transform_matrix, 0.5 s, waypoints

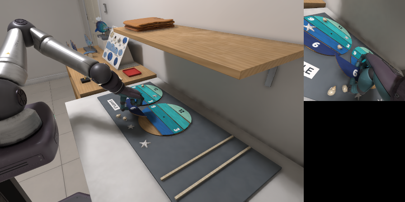R 465 85 50, 0 0 -100, 100 -3 0, 24, tips 16 20 107, 16 73 108, 6 45 63, -10 43 56, -22 42 51. Base. Camera 224 -547 492, 41 75 -52, 86 -50 -4
matrix: 0.025 1.000 -0.005 0.465 1.000 -0.025 0.000 0.085 0.000 -0.005 -1.000 0.050; gripper: 0.024; thumb: 0.016 0.020 0.107; index: 0.016 0.073 0.108; middle: 0.006 0.045 0.063; ring: -0.010 0.043 0.056; little: -0.022 0.042 0.051
base: 0.000 0.000 0.000

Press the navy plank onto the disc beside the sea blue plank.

matrix: 0.040 0.999 -0.002 0.484 0.999 -0.040 -0.003 -0.002 -0.003 -0.001 -1.000 0.034; gripper: 0.009; thumb: 0.016 0.025 0.106; index: 0.017 0.067 0.106; middle: 0.006 0.045 0.064; ring: -0.010 0.042 0.057; little: -0.021 0.042 0.052
